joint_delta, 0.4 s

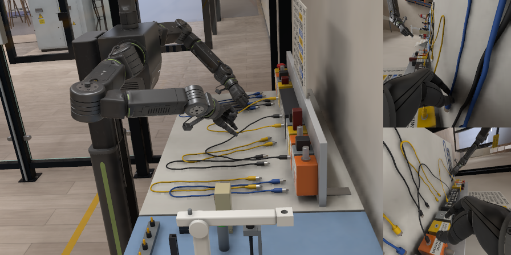R joints 108 102 -119 123 -63 38 79, 419 -329 171, 64 2 -76, 0 100 3, 20, tips 13 17 105, 13 62 106, 5 37 62, -8 34 55, -18 32 50. L joints 72 78 -115 105 -9 13 19, 455 301 11, 64 -3 -77, 0 100 -3, 0, tips 11 -32 105, 13 -49 106, 5 -37 63, -8 -34 56, -18 -33 50. Torso joints 782. Base. Camera 476 -1630 721, -13 92 -38, 99 10 -10

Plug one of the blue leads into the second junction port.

R500501500501500501500499t500499500i500500500m500500500l500500500 L605522423529412516597500t503482493i503516494m500500495r500500497l500500498
